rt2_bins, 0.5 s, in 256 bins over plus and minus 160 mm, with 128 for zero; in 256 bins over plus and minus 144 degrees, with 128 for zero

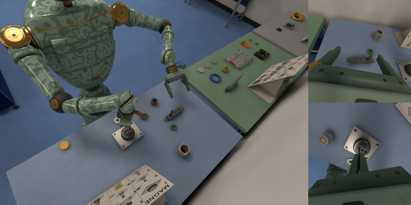R 531 -19 122, 0 0 -100, 71 -71 0, 4. L 554 321 160, 82 -12 -57, -15 -99 0, 110. Base. Camera 846 -204 855, -38 42 -82, 63 77 10

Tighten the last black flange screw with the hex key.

0 127 133 128 128 128 78 255 128 128 128 128 128 128 1 128 128 128
